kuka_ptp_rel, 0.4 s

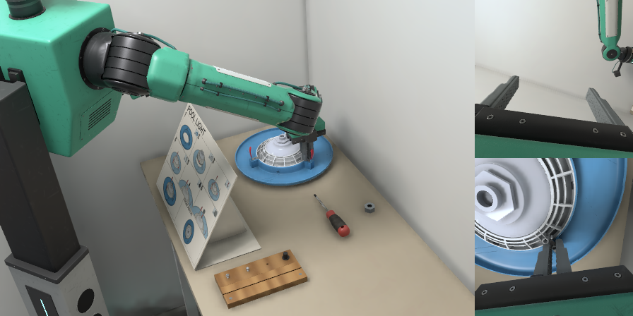R joints 48 47 -75 70 68 -66 155, 601 -407 48, 0 0 -100, 76 -65 0, 8. L joints -13 6 -31 129 69 -23 28, 412 -59 407, 57 -78 27, 14 -23 -96, 110. Torso joints 898. Base. Camera -864 -1083 1202, 69 44 -58, 47 -88 -10

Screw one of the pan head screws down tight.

R: PTP_REL {A1 1.91, A2 0.33, A3 -3.46, A4 0.06, A5 1.74, A6 1.37, A7 -27.96}
R: GRIP(12.7)
